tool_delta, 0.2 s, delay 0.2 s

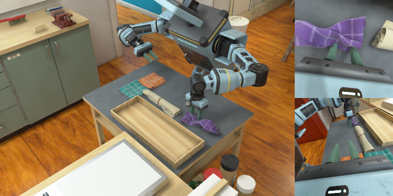R -13 879 1488, 61 34 -72, -76 0 -65, 30. L 196 1024 1140, 0 100 0, -64 0 77, 40. Base. Camera 1890, -4 62 79, 100 6 0

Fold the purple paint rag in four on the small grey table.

R500500500500500500500 L500502503500499500497
